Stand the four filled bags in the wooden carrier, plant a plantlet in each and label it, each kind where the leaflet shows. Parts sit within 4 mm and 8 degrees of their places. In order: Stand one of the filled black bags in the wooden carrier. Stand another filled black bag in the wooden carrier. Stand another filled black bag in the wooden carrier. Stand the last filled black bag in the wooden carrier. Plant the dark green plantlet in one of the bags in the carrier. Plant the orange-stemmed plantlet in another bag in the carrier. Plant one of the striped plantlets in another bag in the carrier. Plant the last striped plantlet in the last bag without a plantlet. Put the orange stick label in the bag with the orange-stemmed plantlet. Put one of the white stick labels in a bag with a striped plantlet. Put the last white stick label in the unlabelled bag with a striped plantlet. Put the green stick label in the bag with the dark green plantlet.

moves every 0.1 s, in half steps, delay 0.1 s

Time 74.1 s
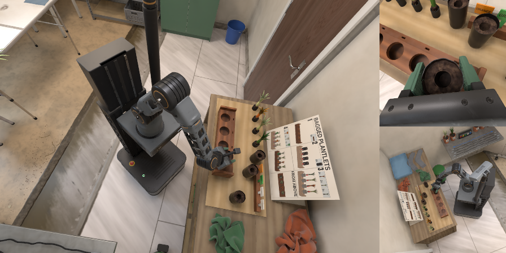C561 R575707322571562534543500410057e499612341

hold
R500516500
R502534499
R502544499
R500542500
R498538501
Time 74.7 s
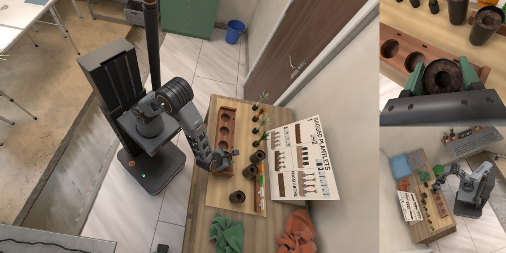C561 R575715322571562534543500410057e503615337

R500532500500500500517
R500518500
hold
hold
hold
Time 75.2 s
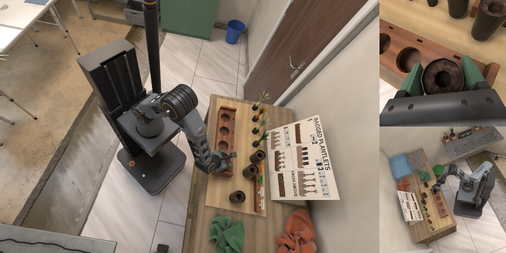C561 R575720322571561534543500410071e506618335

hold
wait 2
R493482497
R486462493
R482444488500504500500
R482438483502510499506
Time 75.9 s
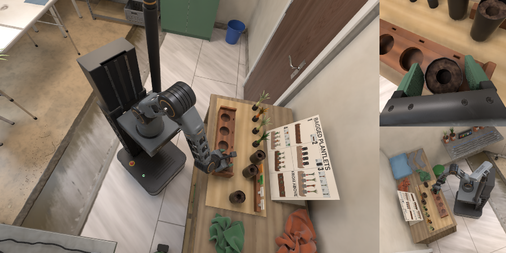C561 R573715321571562534543500410074e500614338

R486442471502520499500
R491454456501528497500
R501474440501534497500
R512496427501538497500
R518512421501538497500
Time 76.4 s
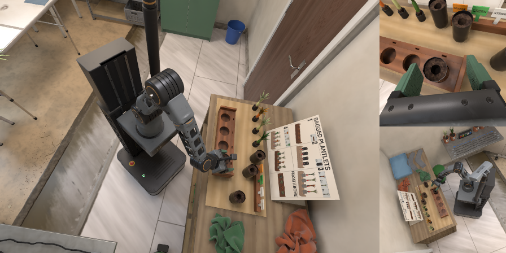C561 R571703309578560516521500402080e494610341

R520520420501540497500
R521524419499540496500
R524524420499540496500
R524524420499538498500
R520522425499534498500
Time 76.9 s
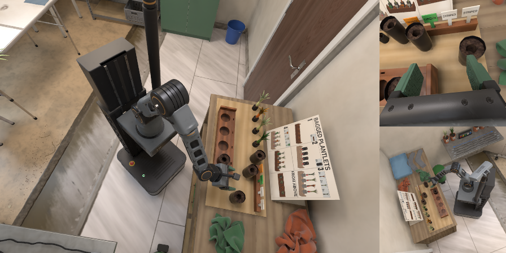C561 R577708288581557488484501401080e500616334

R515518442499524498500
R508512461499516498500
R504506481
R500502493
hold
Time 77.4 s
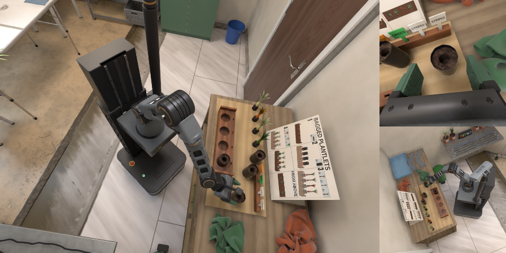C561 R580712276579556475469501405080e503619330

hold
R517514496
R532528491
R540538488
R539538487500500500467
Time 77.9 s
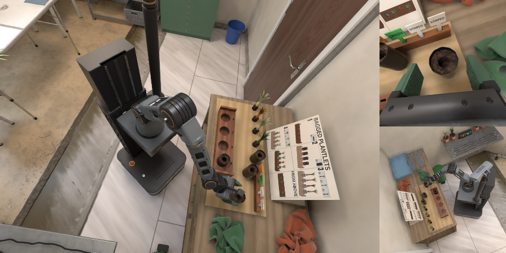C561 R584716275579556474469500405080e508624327

R536534489
R528526491
R514514496
hold
hold
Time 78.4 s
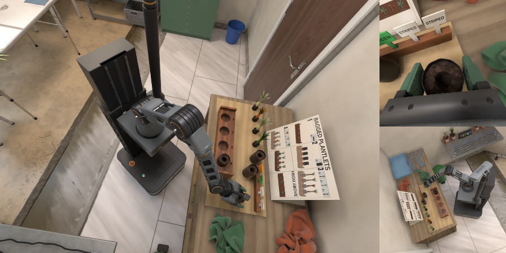C561 R591723273579556475469500405062e513630324

hold
R500480500
R499456503
R498434516500498500500
R497424533500496500500
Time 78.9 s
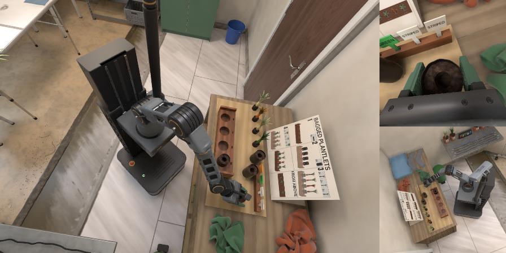C561 R591717273579556475469500405058e510625328

R499424553500492500500
R498432573500488500500
R496444586500486500500
R496454593500484500500
R497464598500482500500
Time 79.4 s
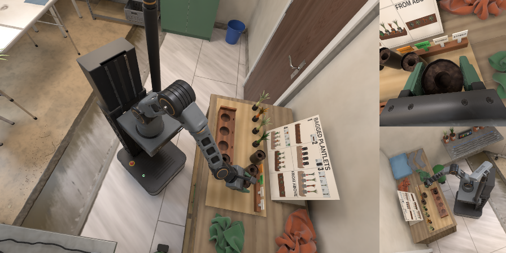C561 R590699291581556482478500402058e501612342

R497470602500482500500
R496476603500480500500
R494482604502478499500
R492494605502478499500
R489508605500478500500
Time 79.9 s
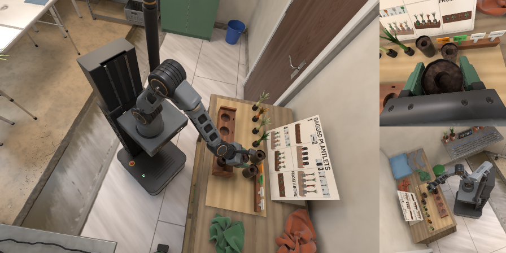C561 R589692316583556494493500400058e494607351

R483526599500478500500
R476542587500480500500
R470552567500486500500
R467554548501490502500
R473546527
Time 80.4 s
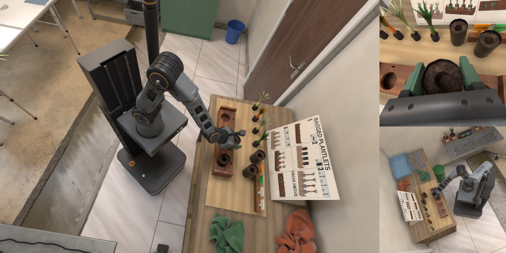C561 R584700340583556509511500401058e493606356

R480532513
R489516505500498500500
R497506502
hold
R500500500
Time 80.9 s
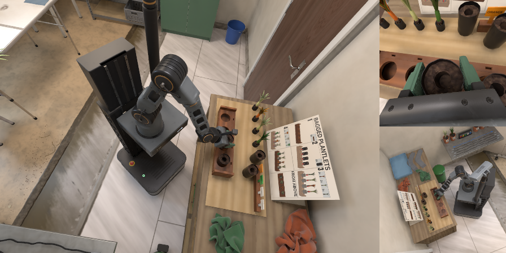C561 R580707344582556511514500401058e497607355

hold
R500504500
R503512501
R503522501
R503530501
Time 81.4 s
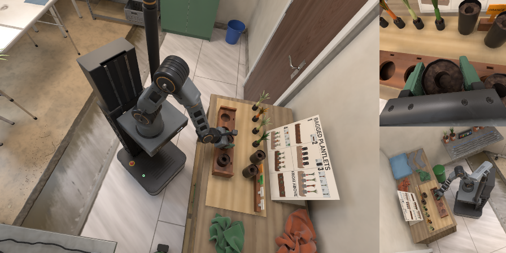C561 R580710344582556511514500401058e499608355

R500536500
R500538500
R499534498
R500528500500500500517
R498516501
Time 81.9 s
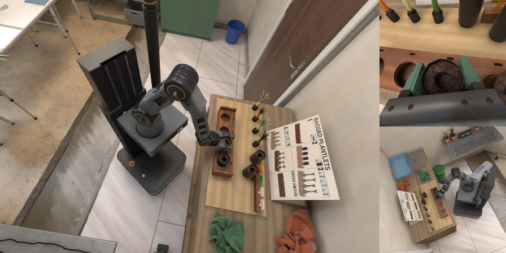C561 R580718344582556511514500401058e507612352

hold
hold
hold
hold
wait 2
R483488496
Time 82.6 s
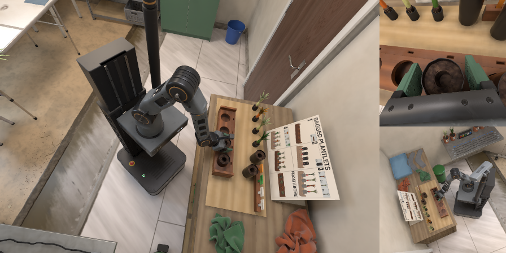C561 R580720344582556512514500401075e508614351

R463474495
R451462491500502500500
R454456487500504500506
R475452483500506500500
R503450479500506500500
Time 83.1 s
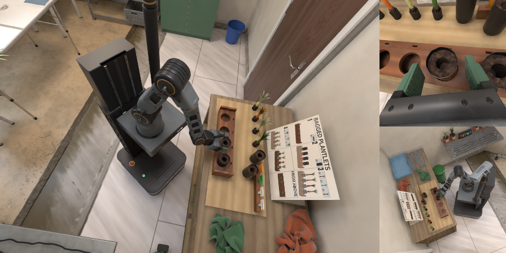C561 R570711342582556510512500401075e494606354

R537454469500506500500
R560462454500506500500
R572482439500508500500
R577500428500510500500
R577516424500512500500
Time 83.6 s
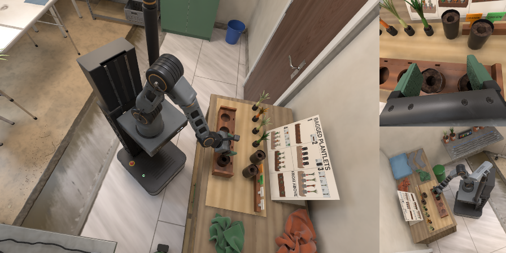C561 R583702330583556504505500400081e497608351

R571528423500512500500
R562534426500510500500
R550534434499508498500
R536528453499506498500
R524520468500504500500
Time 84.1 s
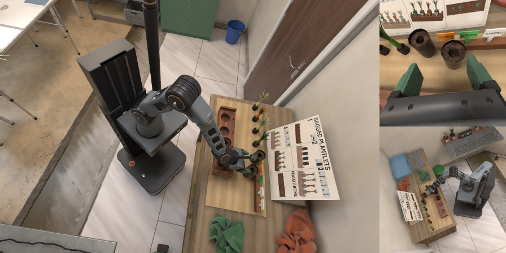C561 R600710311583556497497500400081e511619341

R511510483
hold
R500500500
hold
R503502501
